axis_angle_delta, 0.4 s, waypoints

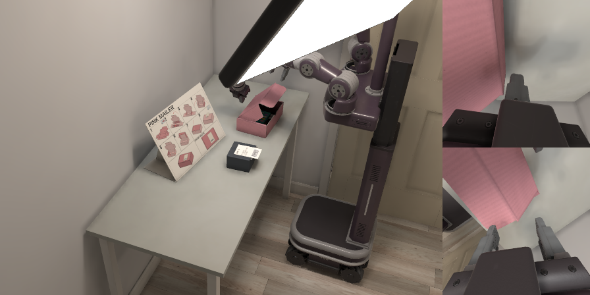R 432 -92 246, 24 -3 -97, 91 -34 24, 63. L 585 -2 110, 0 -44 -90, 99 -14 7, 0. Base. Camera -169 2042 1461, 31 -73 -61, -92 -39 0

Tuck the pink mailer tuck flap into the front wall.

right position: 0.5 4.8 -0.4; rotation: -0.51 -0.29 0.81 21.5; gripper: 7.2
left position: 0.1 -2.6 -1.7; rotation: 0.03 0.53 0.85 6.5
base: 0.0 0.0 0.0
